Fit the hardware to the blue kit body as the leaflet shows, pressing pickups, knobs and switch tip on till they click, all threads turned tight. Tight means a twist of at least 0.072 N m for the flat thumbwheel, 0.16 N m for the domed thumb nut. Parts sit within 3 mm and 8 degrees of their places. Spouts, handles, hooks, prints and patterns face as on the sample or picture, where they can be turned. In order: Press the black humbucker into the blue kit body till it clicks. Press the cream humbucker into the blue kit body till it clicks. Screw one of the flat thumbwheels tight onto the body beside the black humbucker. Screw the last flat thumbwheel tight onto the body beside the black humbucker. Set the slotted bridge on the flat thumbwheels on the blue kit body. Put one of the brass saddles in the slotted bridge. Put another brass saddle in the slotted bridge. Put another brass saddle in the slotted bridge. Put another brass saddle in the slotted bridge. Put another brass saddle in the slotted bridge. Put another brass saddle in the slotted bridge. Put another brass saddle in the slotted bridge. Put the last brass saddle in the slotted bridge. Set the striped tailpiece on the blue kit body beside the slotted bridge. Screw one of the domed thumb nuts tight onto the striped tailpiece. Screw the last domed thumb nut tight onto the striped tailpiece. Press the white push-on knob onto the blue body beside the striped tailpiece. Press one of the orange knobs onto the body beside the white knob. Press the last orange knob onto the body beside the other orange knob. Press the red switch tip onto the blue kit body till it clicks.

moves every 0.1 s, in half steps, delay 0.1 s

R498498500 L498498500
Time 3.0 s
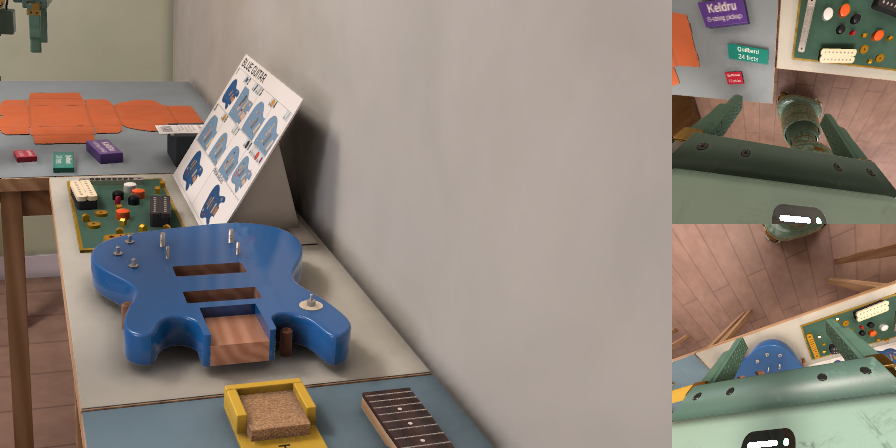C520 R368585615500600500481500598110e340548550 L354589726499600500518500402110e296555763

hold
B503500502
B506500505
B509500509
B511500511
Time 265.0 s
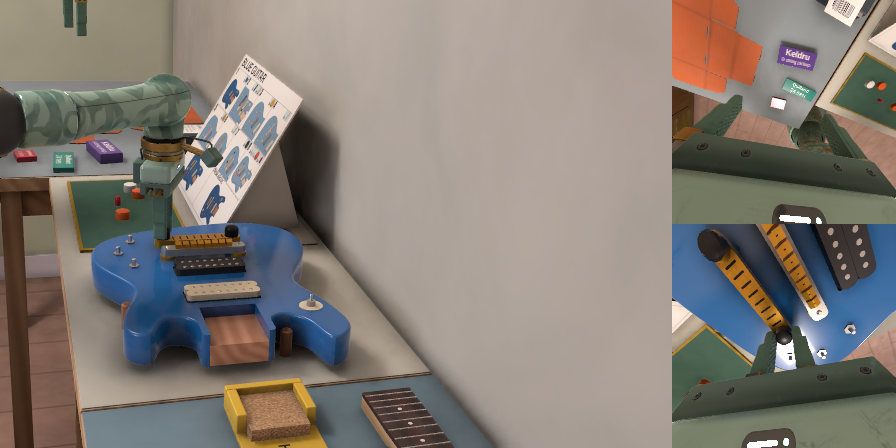C520 R439639607500600500483500402023e390583552 L359589780499600499546500411110e289552787

R500498500498624498500
R502498500500624500500
R502498500500626500500
R502498500500626500500
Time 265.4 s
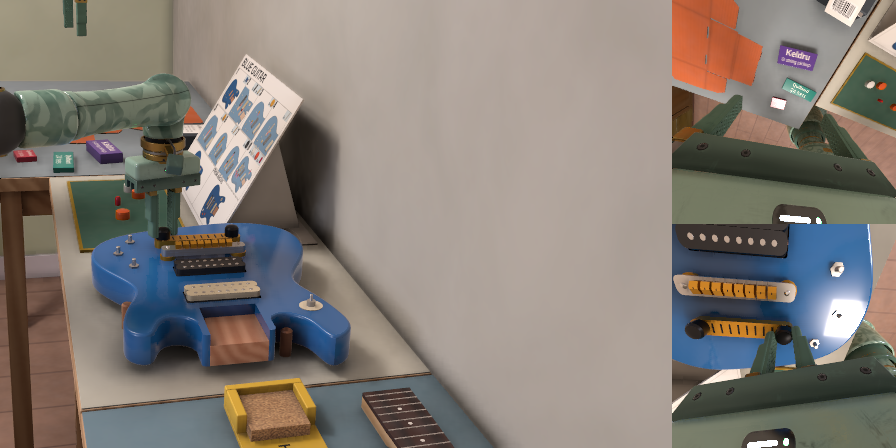C520 R439639607501600500412501452023e390583553 L359589780499600499546500411110e289552788

R500498500500626500500
R500498500500626498500
R500498498500620498500
R500498498500596500500e502496500
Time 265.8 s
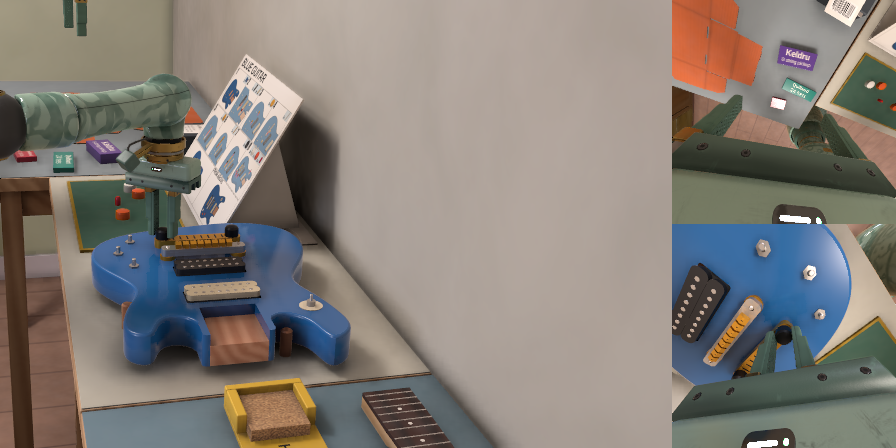C520 R439639607501600500413500549023e390584552 L359589780499600499546500411110e289552787

R500498500500568500510
R500498500500540500506
hold
R498500500498484500500
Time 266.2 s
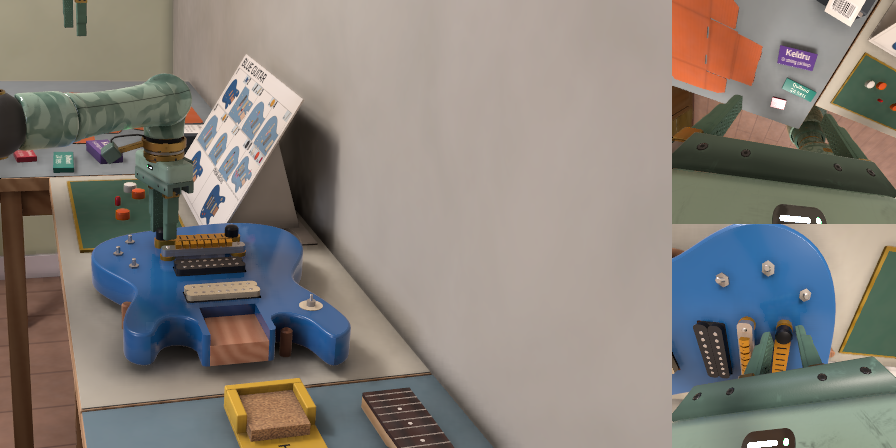C520 R439639607501600500440500580029e390584553 L359589780499600499546500411110e289552787

R498500500500452500500
R498498500500416500500
R500498498500390500500
R500498500500378500500
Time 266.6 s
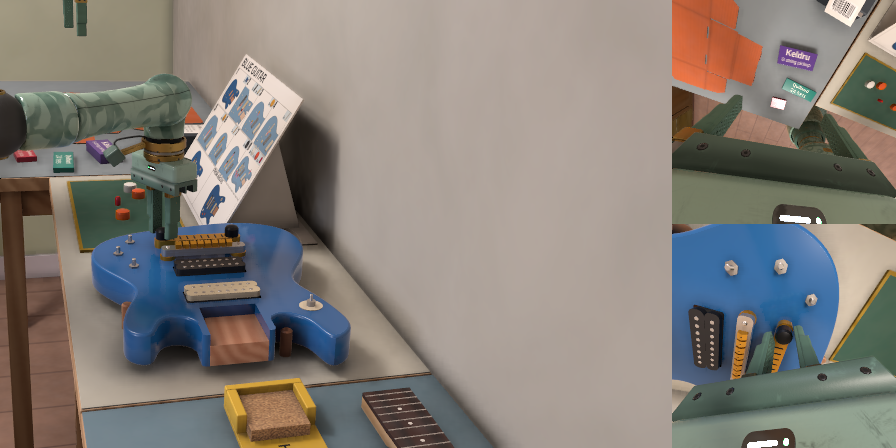C520 R439639607501600500413501550029e390584553 L359589780499600499546500411110e289552787

R500500500500376500500
R498500500500374500500
R498500500500374500500e500492498
R498498500500376500500
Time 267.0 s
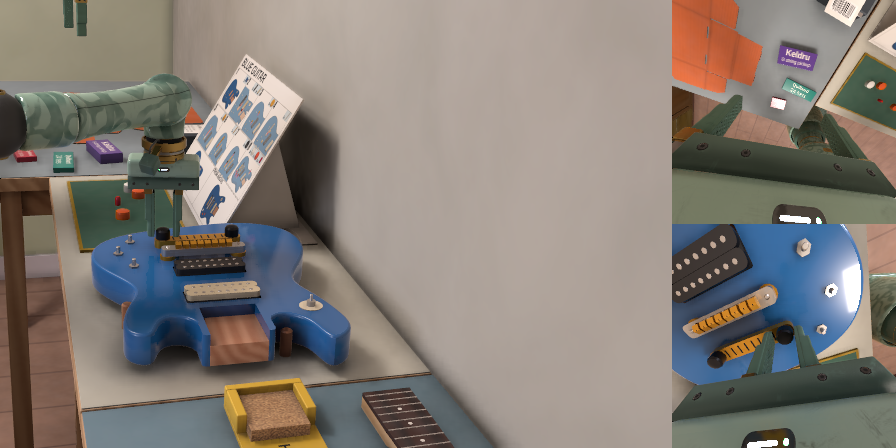C520 R439639607501600500403501474029e390584553 L359589780499600499546500411110e289552787

R498498502500376500500
R498500500500374500500
R500500500500374500500
R500498498500374500500
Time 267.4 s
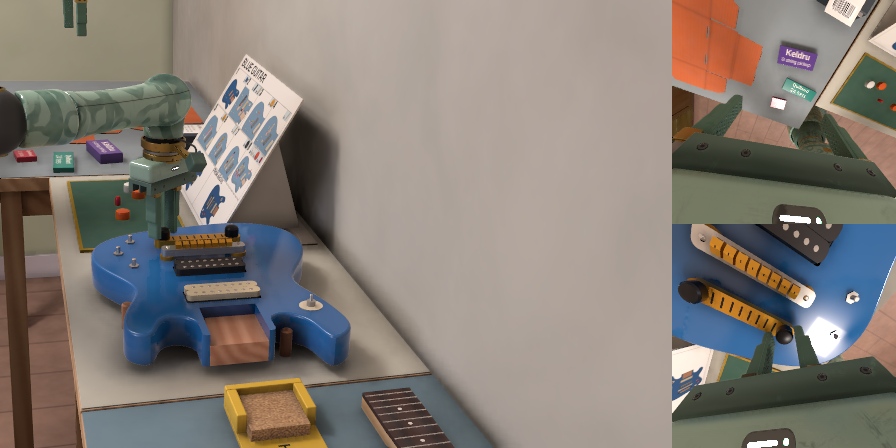C520 R439639608501600500470500405029e390583553 L359589780499600499546500411110e289552787

R498498498500374500500e502494500
R498498498500376500500
R498498500500376500500
R498500500500374500500
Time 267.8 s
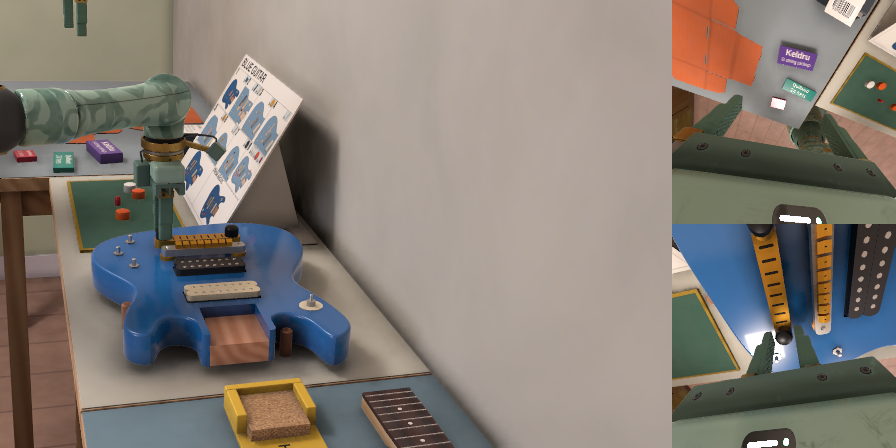C520 R439639607501600500555499417029e390582553 L359589780499600499546500411110e289552787

R500500500500374500500
R500500500500374500500e502492500
R500498500500374502500
R500498500500376502500
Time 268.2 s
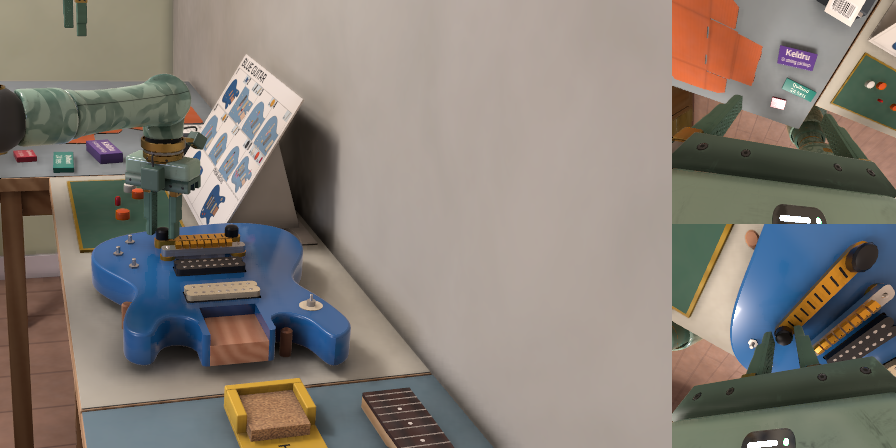C520 R439639607501600500598499481029e390581553 L359589780499600499546500411110e289552787

R498500498500376500500
R500500498500374500500
R500498500500374500500
R500498500500374500500e502492500
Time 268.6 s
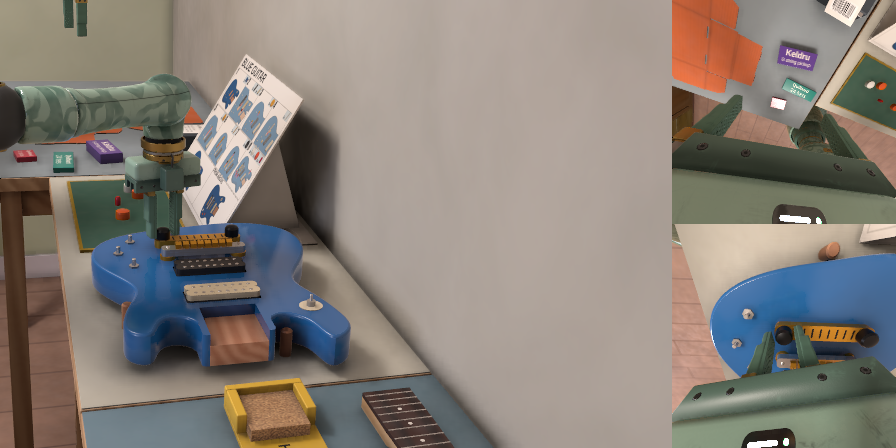C520 R439639607501600499569500573029e390581553 L359589780499600499546500411110e289552787

R500500500500380500500
R500498500500404500500
R498500500500432502489
R498500500500460502500
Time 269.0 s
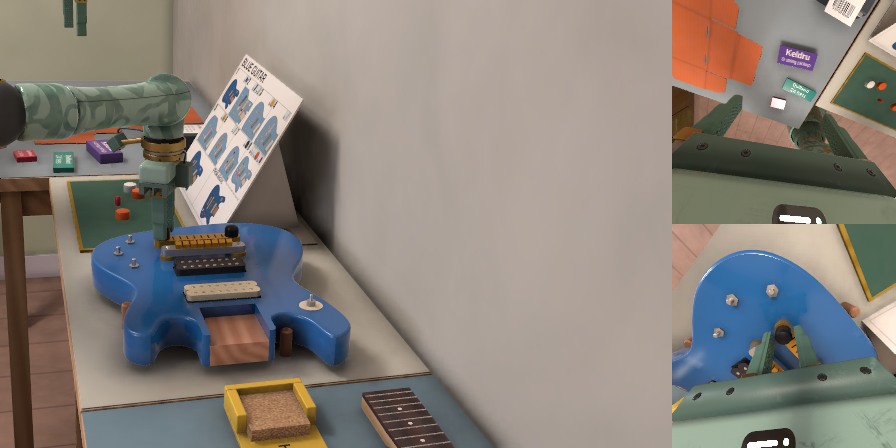C520 R439639607501600500505500600029e390580553 L359589780499600499546500411110e289552788

R498500500500480500500
hold
R500500500500498500493
R500500500500500500504
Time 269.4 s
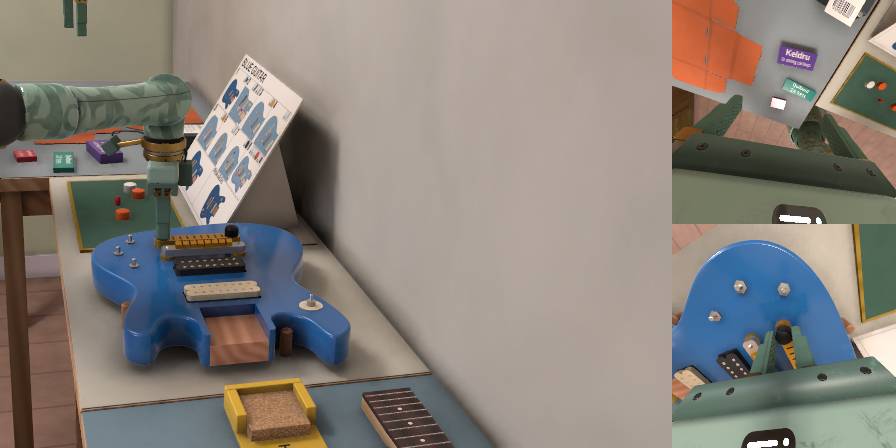C520 R439639607501600500485500599023e390580553 L359589780499600499546500411110e289552788

hold
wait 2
R498500500500546500490
R498500500500594500500
R498500500500614500500
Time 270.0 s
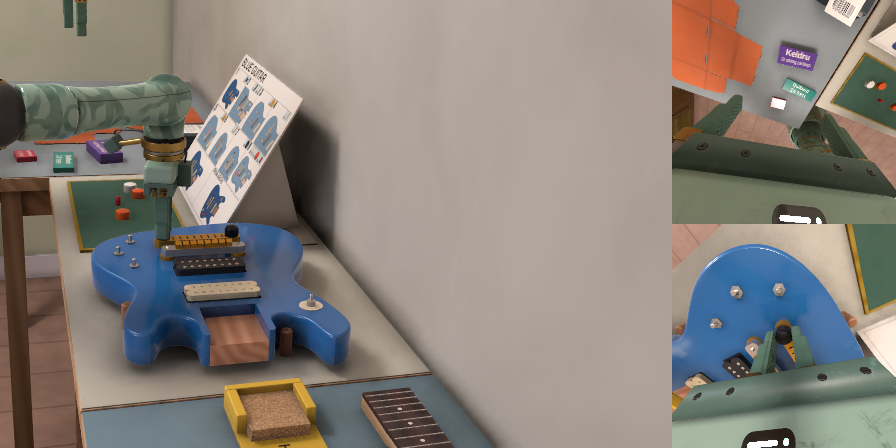C520 R439639607501600500507500600023e390580553 L359589780499600499546500411110e289552788

R498500500500616500500
R498500500500616500500e500498500 Le500500498
R498500500500616500500
R498498500500616500500
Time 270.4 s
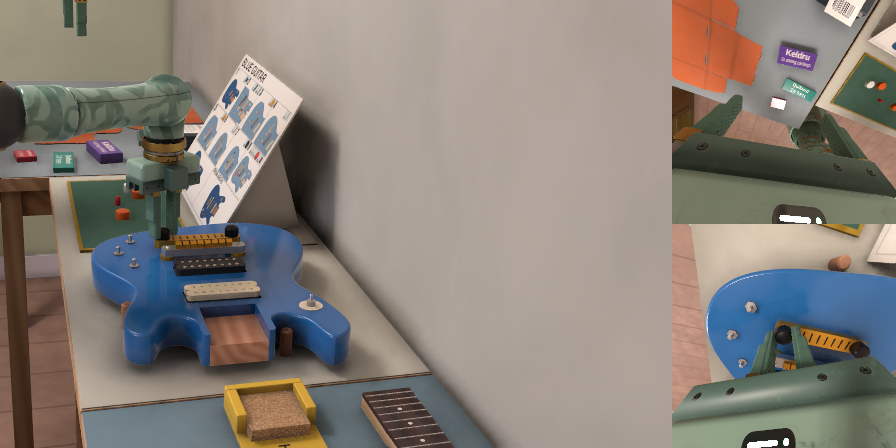C520 R439639607501600500578500563023e390581553 L359589780499600499546500411110e289552787

R498498500500616500500
R498498502500616500500
R498498502500616500500
R500498502500616500500
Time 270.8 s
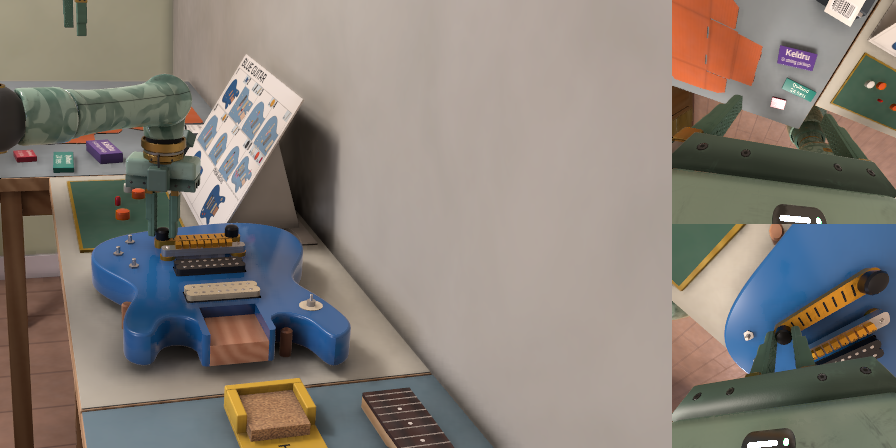C520 R439639607500600500599500485023e390581553 L359589780499600499546500411110e289552787

R500498502500616500500e502498500
R500498502500616498500
R500498502498616500500
R500498502498616500500
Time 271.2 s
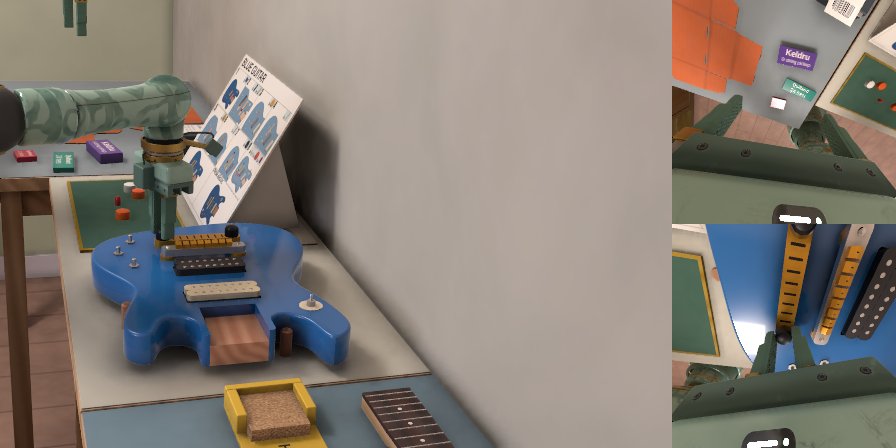C520 R439639607500600500547500412023e390582553 L359589780499600499546500411110e289552787

R500498502498616498500
R500498502498616498500
R500498500498616498500
R500498500498616500500e504498502
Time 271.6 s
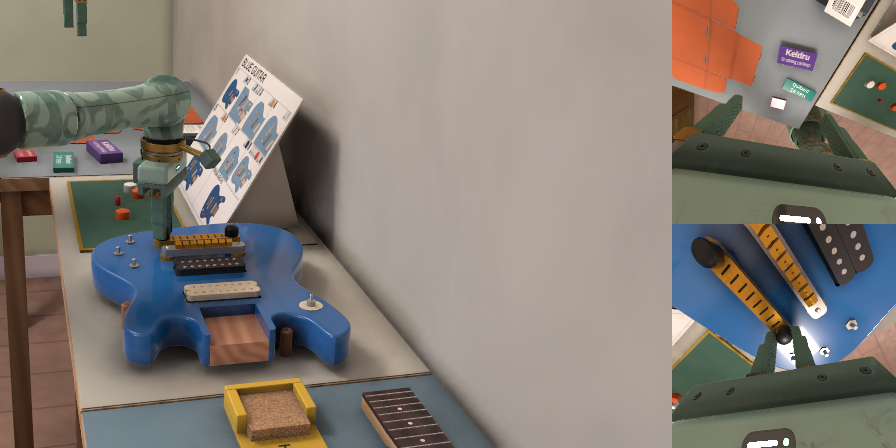C520 R439639607501600500476501403023e390583552 L359589780499600499546500411110e289552787

R502498500500616500500
R502498500500616500500
R502498500500616500500
R502498500500616500500
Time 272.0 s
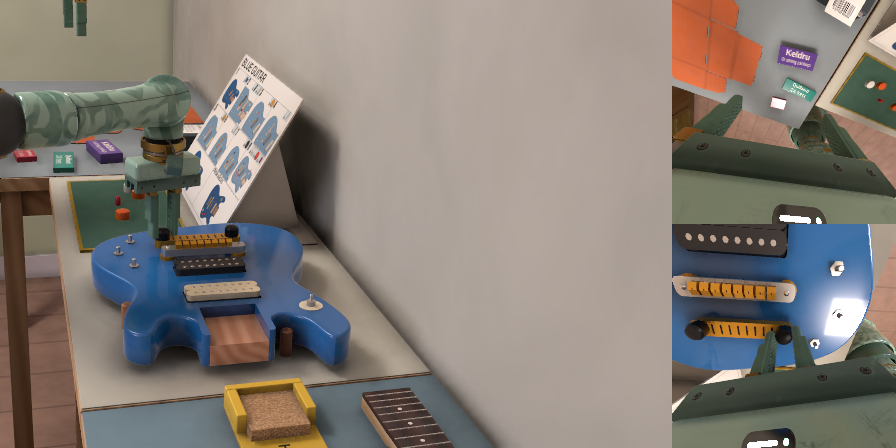C520 R439639607501600500412501452023e390583552 L359589780499600499546500411110e289552787

R502498500500616500500
R500498500500616500500e502496500
R500498500498610500500
R500498498498586500500
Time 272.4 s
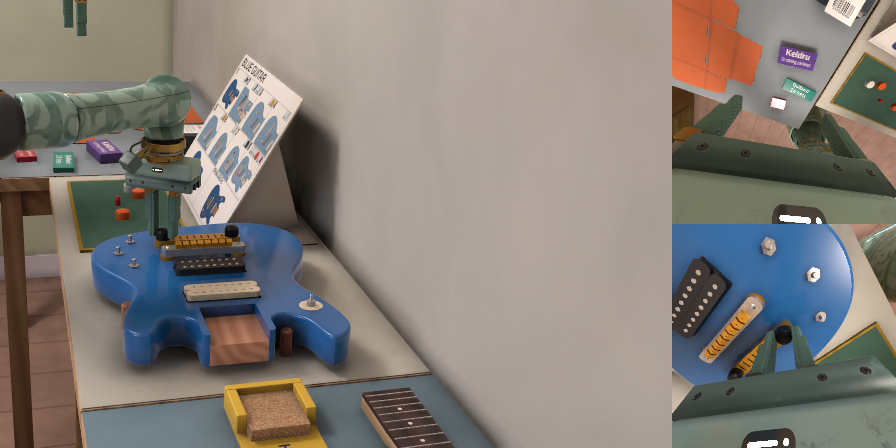C520 R439639607501600500405501532023e390584553 L359589780499600499546500411110e289552787

R500498498500558500500
R500498498500544498500
R498498500500496500500
hold
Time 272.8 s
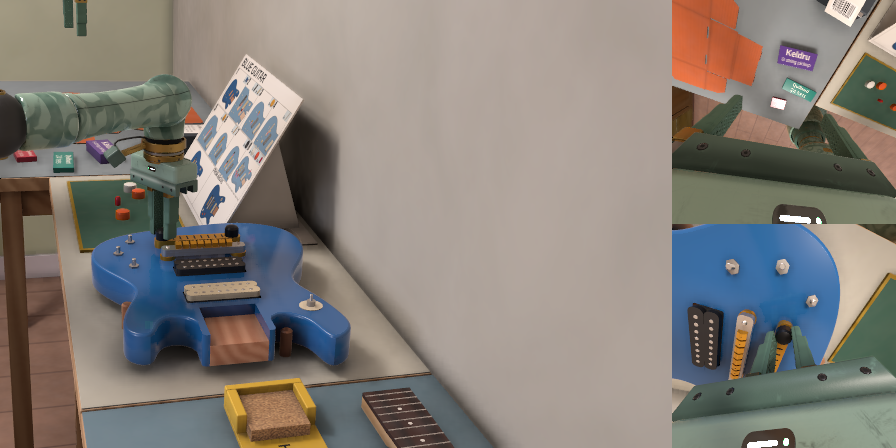C520 R439639607501600500424501565023e390584553 L359589780499600499546500411110e289552787

hold
hold
hold
R500500500500496500510
R500500500500492500507
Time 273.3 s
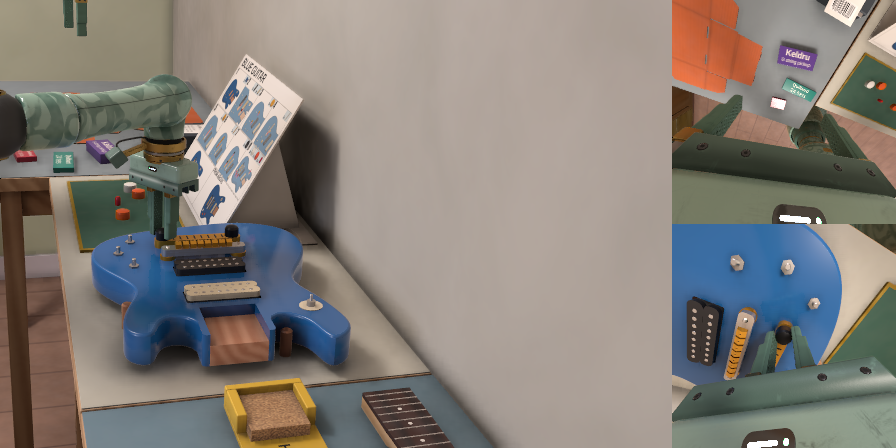C520 R439639607500600500419500558022e390584553 L359589780499600499546500411110e289552787

R500500500500474498500
R500500500500450500500
R498498500500418500500
R498498500500392500500
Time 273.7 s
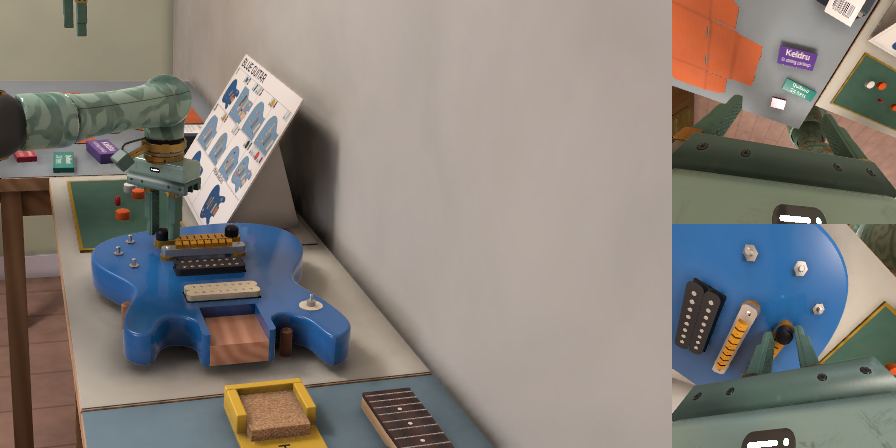C520 R439640608501600500407501536029e390584553 L359589780499600499546500411110e289552787

R498500500500378500500
R500500500500380500500
R500500500500402500500
R498498500500432500488
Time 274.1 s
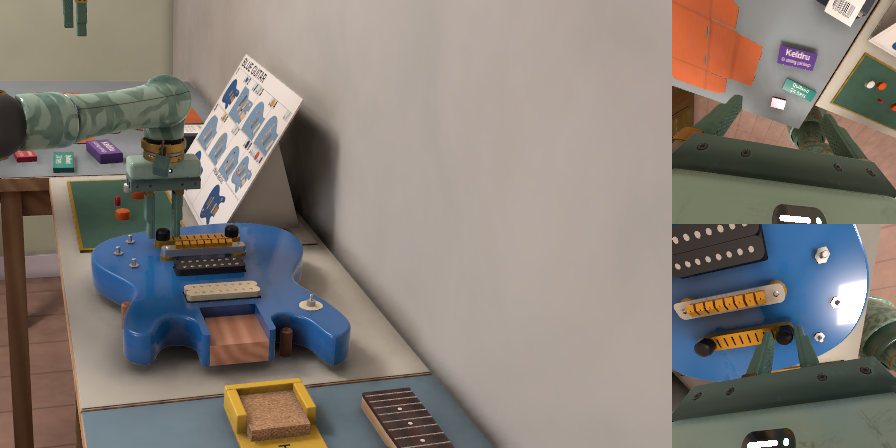C520 R439640608501600500410501456029e390584553 L359589780499600499546500411110e289552787

R498498500500460500500e498490496
R500498500502480500500
hold
R500498500500498500493
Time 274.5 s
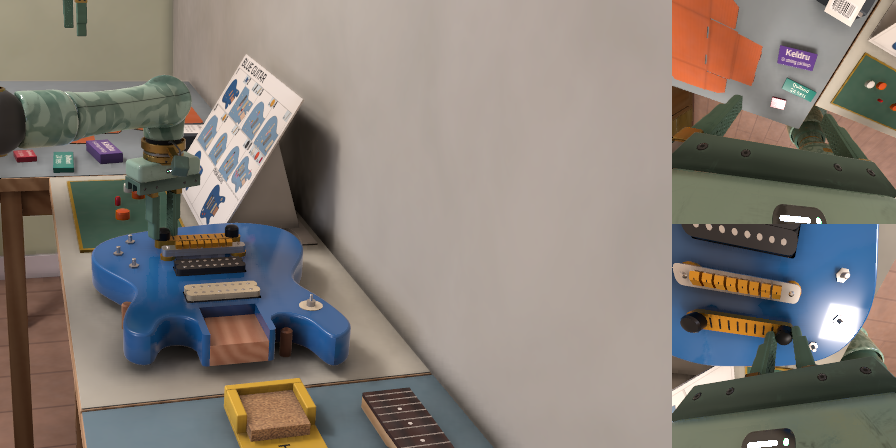C520 R439640607500600501424501434023e390583553 L359589780499600499546500411110e289552787

R500498500500498498504
hold
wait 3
R500498500500516500490
R500498500500534500500
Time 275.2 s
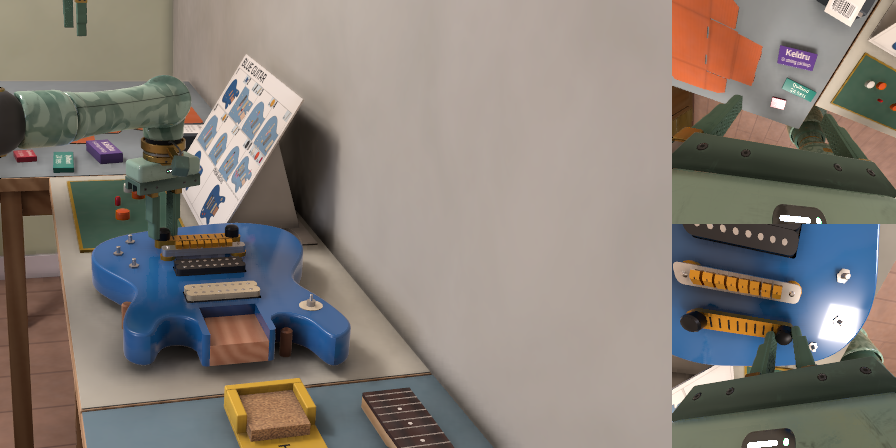C520 R439640607501600500423501436023e390583552 L359589780499600499546500411110e289552787

R500498500500544500500
R500498500500492500500
hold
hold
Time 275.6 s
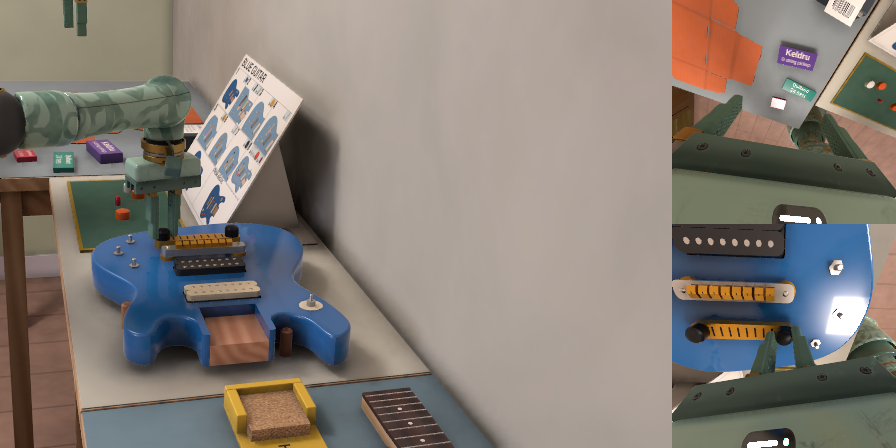C520 R439640607501600500419501441022e390583552 L359589780499600499546500411110e289552787

hold
hold
R498498500500514500500
R500498500500530500500
R500500500500540500500
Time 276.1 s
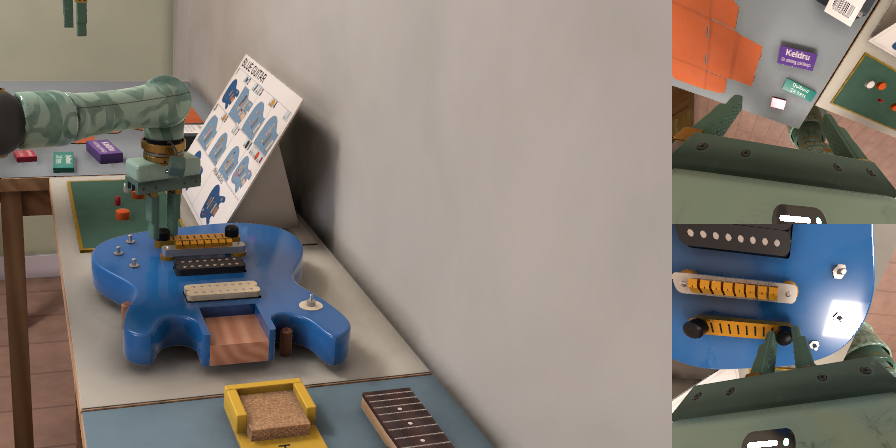C520 R439640607501600500419501442022e390583552 L359589780499600499546500411110e289552787

R500500500500542500510
R498500500500536500500
R498500502500526500500
R498498500500514500500
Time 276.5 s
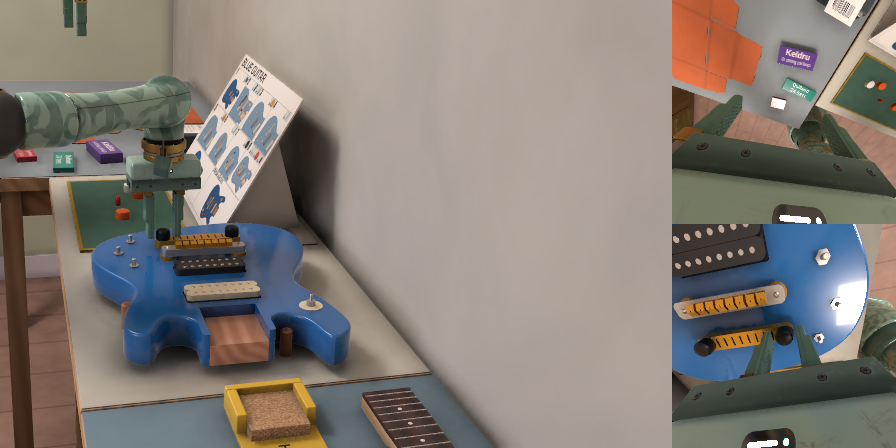C520 R439640607501600500406501465032e390583553 L359589780499600499546500411110e289552787

hold
hold
R500500500
hold
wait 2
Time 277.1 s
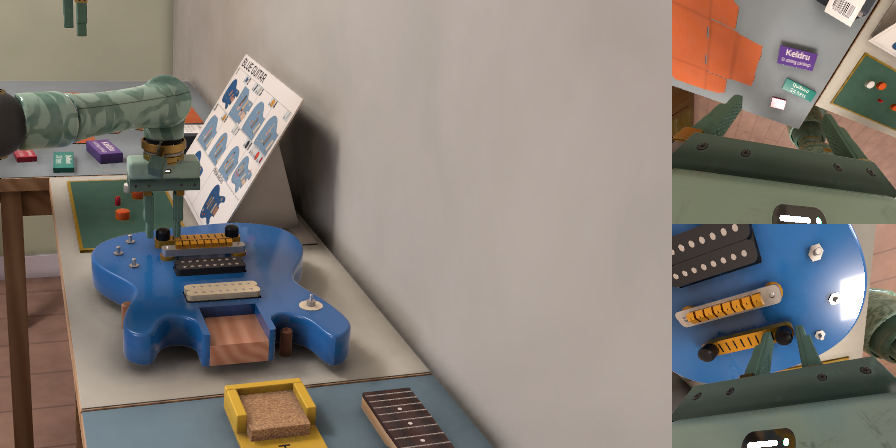C520 R439640607501600500404501471032e390583553 L359589780499600499546500411110e289552787

R500482500
R498468504
R491460527500496500500
R482464554500492500505
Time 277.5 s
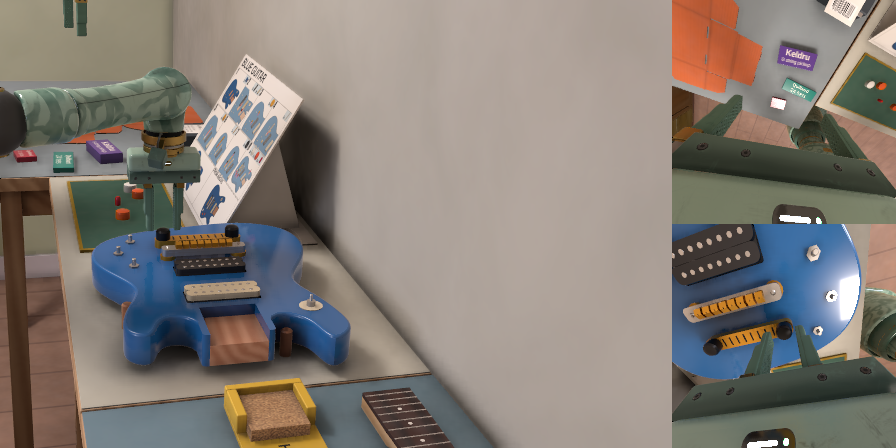C520 R439636608501600500404501471032e390583553 L359589780499600499546500411110e289552787

R472478585500488500500e536476536
R464496607500486500500
R461508616500484500500
R458514620500484500500
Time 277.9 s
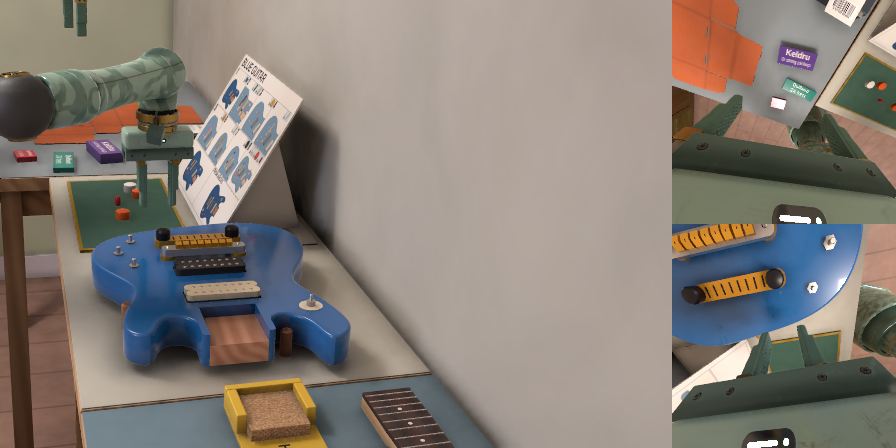C520 R431633630501600500408501461037e400578564 L359589780499600499546500411110e289552787

R460514620502484500500
R460514620502484500500
R460516618502484500500
R460516620502484500500
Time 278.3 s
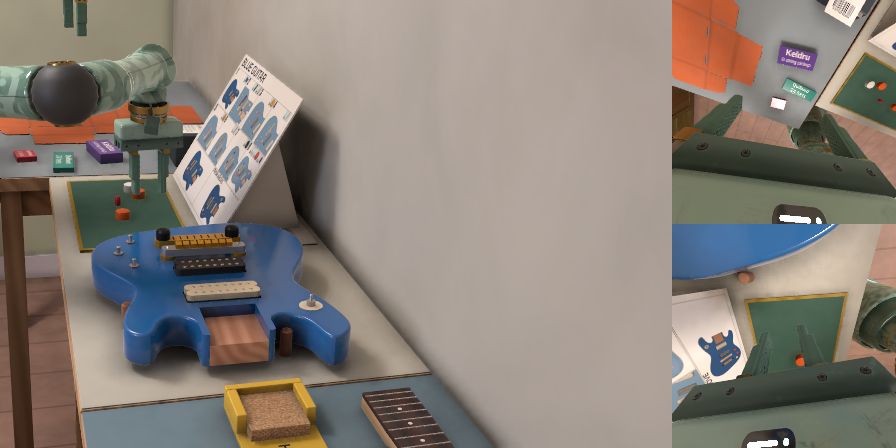C520 R424635651501600500412501452037e408577577 L359589780499600499546500411110e289552787

R460516620502484500500
R460514620502484500500
R460514620502484500500e515502618
R460514620502484500500
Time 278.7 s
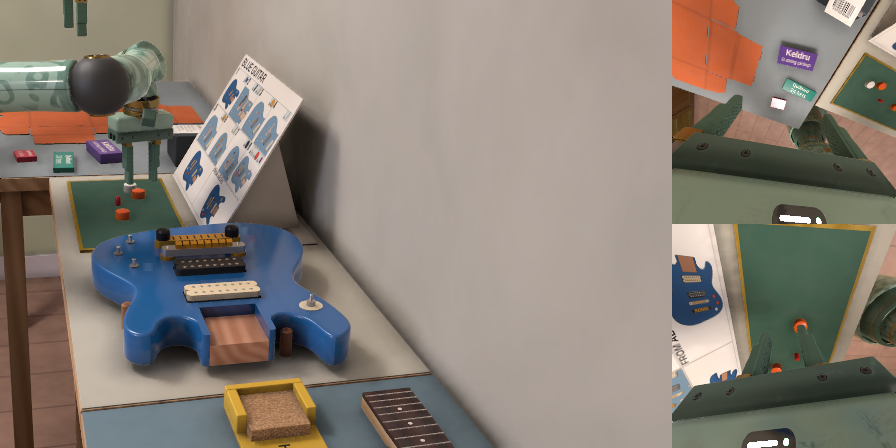C520 R416639676500600500418500442037e415578600 L359589780499600499546500411110e289552787

R460514620502484500500
R462516621502484500500
R465520615502484500500
R466524605502486498500
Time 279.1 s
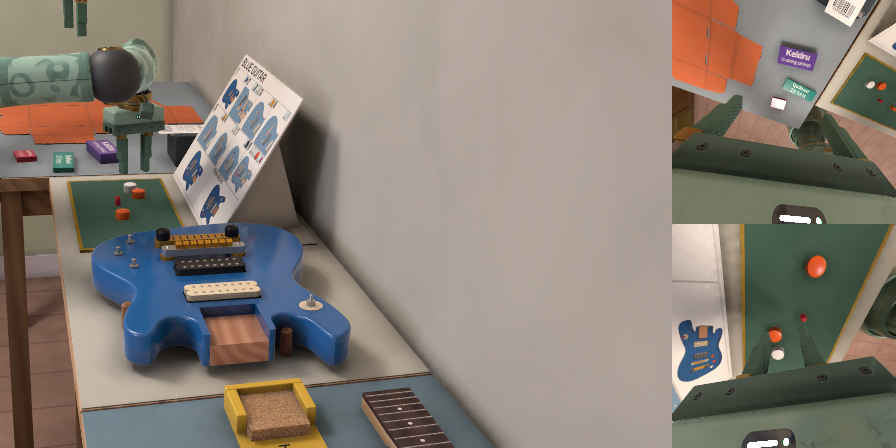C520 R406643703500600500426500432037e413580631 L359589780499600499546500411110e289552787

R473532581502488498500
R482536556502490498500
R493532527502494500500
R499522508
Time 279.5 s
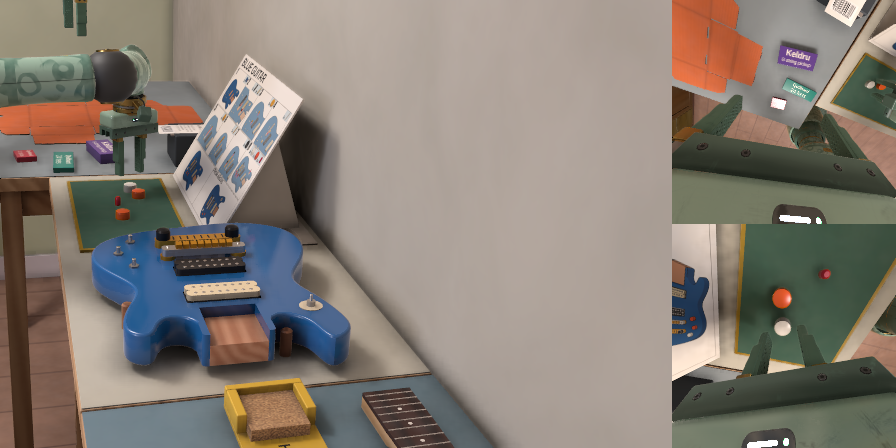C520 R402649716500600500431500427037e409585644 L359589780499600499546500411110e289552787

R502512500
hold
hold
hold
hold
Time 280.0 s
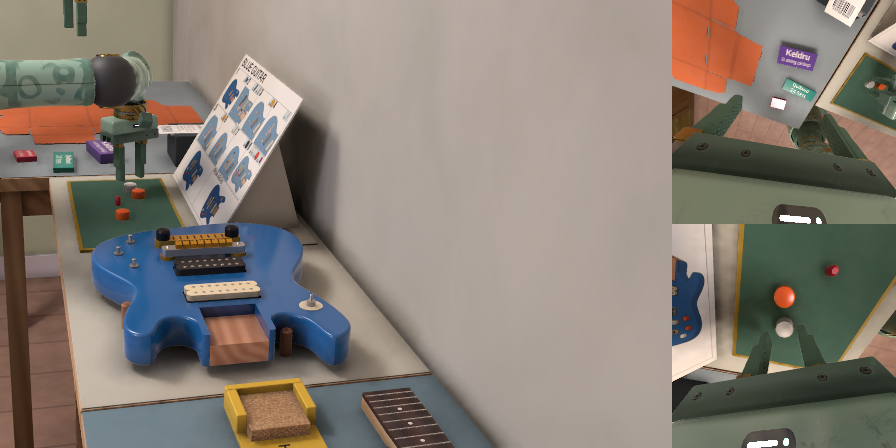C520 R402651716500600501431500427037e409586644 L359589780499600499546500411110e289552787

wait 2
R498508498
R498516496
R500524496500502500500
R500524498
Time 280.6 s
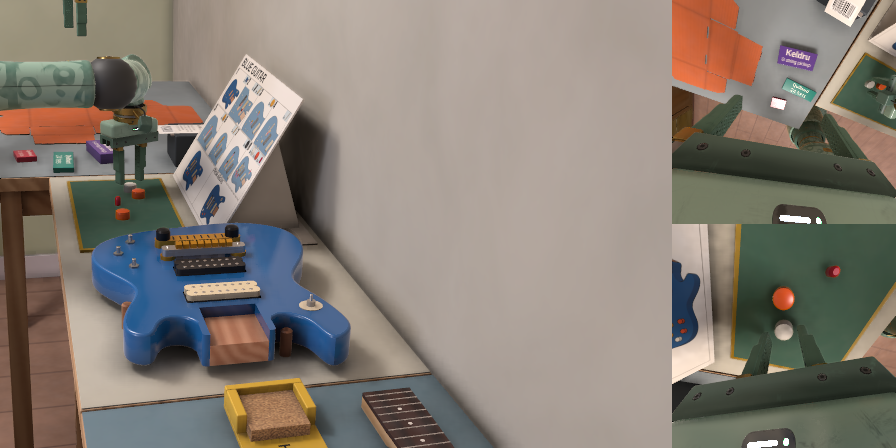C520 R402653716500600501431500427037e409587643 L359589780499600499546500411110e289552787

R500520500
R498512500
R498504500
hold
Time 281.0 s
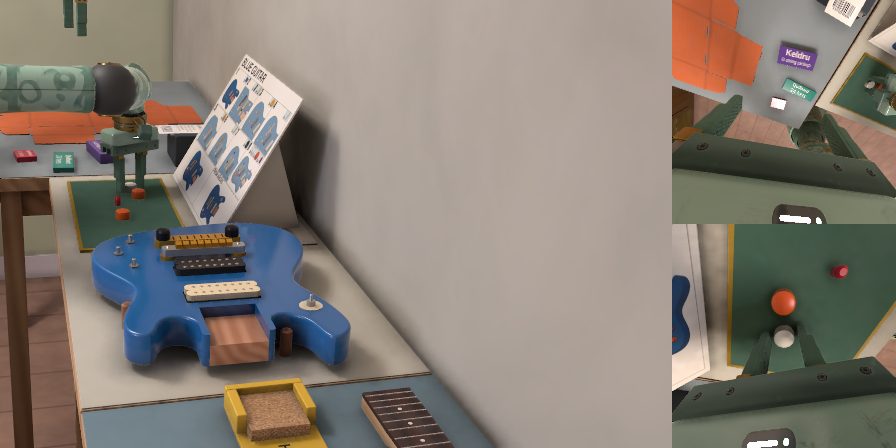C520 R402657716500600501431500428037e409590644 L359589780499600499546500411110e289552787

R500498500500500500480
hold
hold
hold
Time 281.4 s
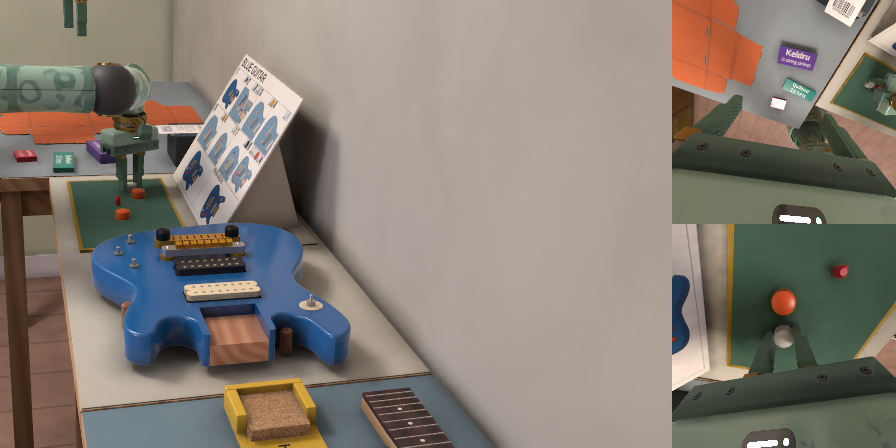C520 R402657716500600501431500428025e409590644 L359589780499600499546500411110e289552787

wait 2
R498486500
R500472496
R505458474
R510452447
R516458409
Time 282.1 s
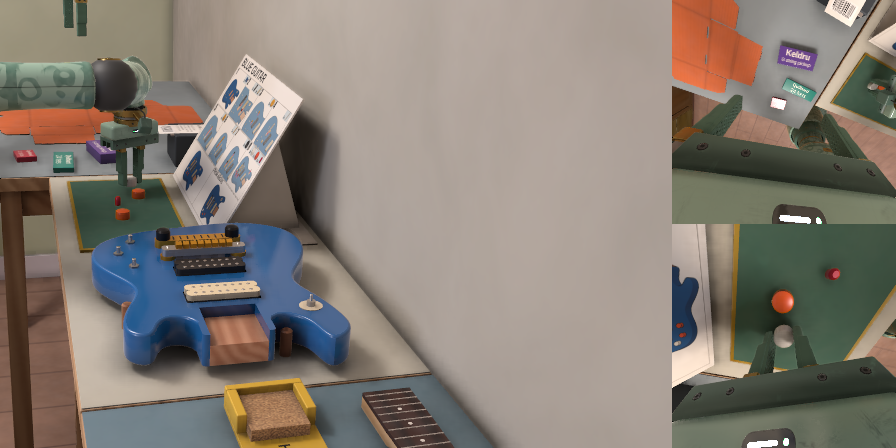C520 R403651713500600501431501428025e411585638 L359589780499600499546499411110e289552787

R521466382
R525474368
R525476364
R525478364
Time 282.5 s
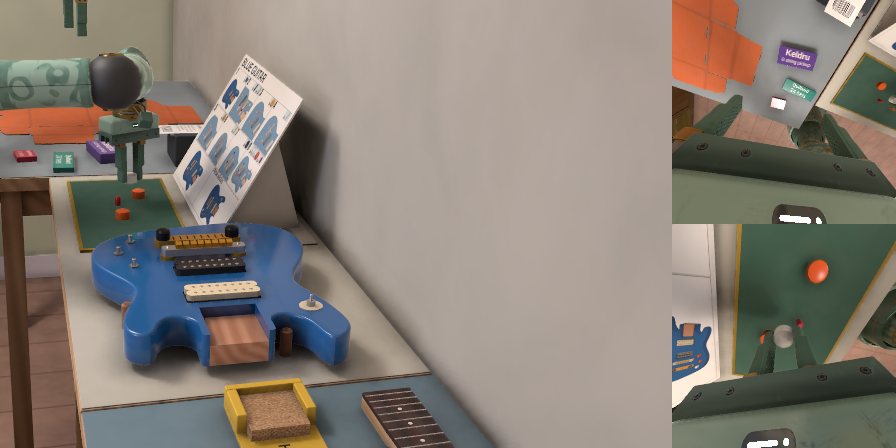C520 R407645692501600502431502428025e415581619 L359589780499600499546499411110e289552787

R524478364
R524480364
R525480364
R525478366
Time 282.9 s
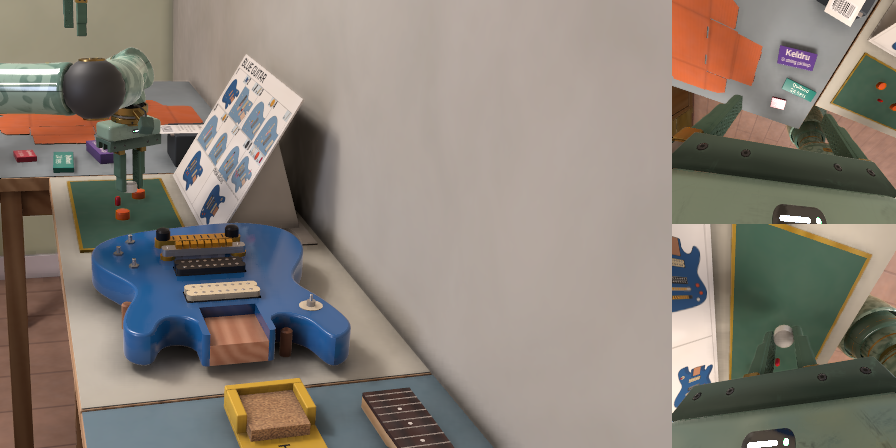C520 R413640665501600502431502428025e413579591 L359589780499600499546499411110e289552787

R525478366
R525478366
R525480366498498500500
R525484370
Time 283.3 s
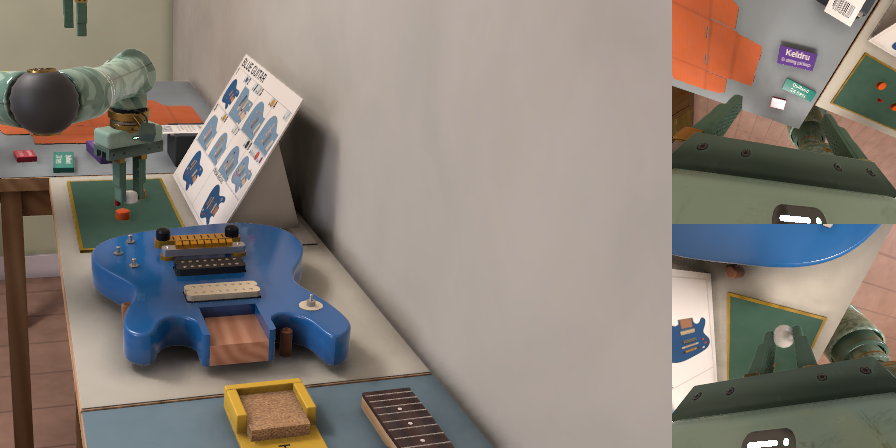C520 R419636637501600501431502428025e401579566 L359589780499600499546499411110e289552787

R524490380
R519506404
R514522429
R508526461
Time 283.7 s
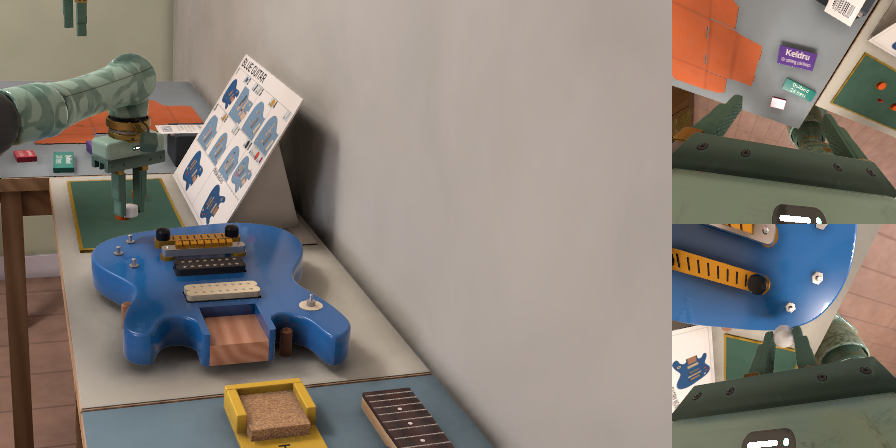C520 R424634613501600501431502427025e387583550 L359589780499600499546500411110e289552787

R504520484
R498510498
hold
hold
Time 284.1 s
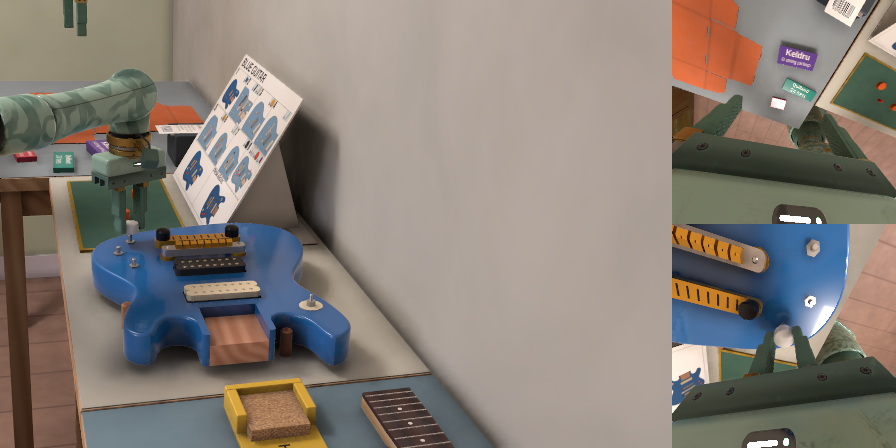C520 R425639608501600500431501427025e384585547 L359589780499600499546500411110e289552787

R500500500
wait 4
R500502500
R500506502
R500508502
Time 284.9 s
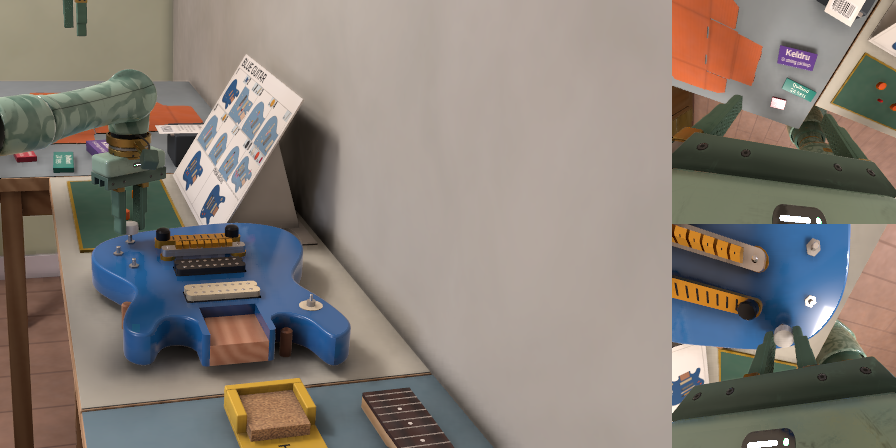C520 R425639608501600500431501427025e384585548 L359589780499600499546500411110e289552787

R498508500
R498508500
R498510500
R500510500
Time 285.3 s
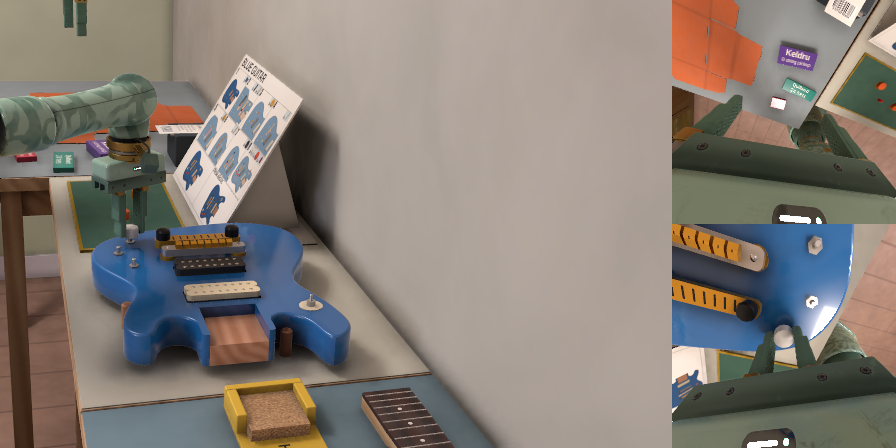C520 R425641609501600500431501427025e384585548 L359589780499600499546500411110e289552787

R500508500
hold
hold
hold
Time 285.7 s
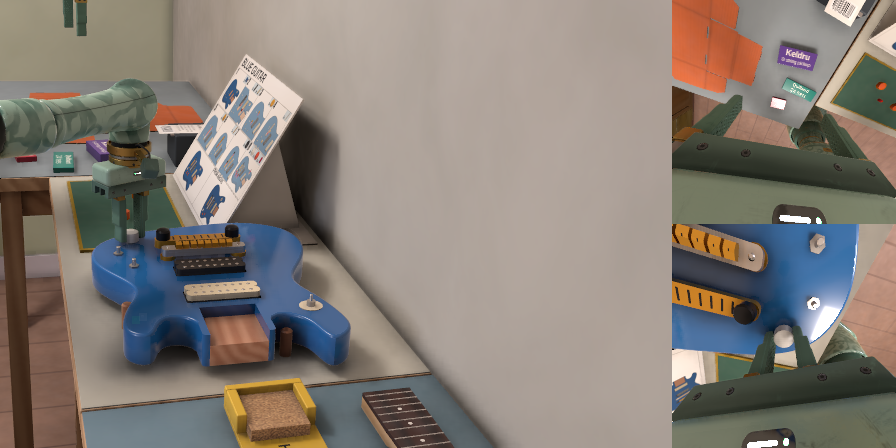C520 R425642609501600500431501427025e384585548 L359589780499600499546500411110e289552787

R498506500
R498512500
R498518500
R498524500
R498530500
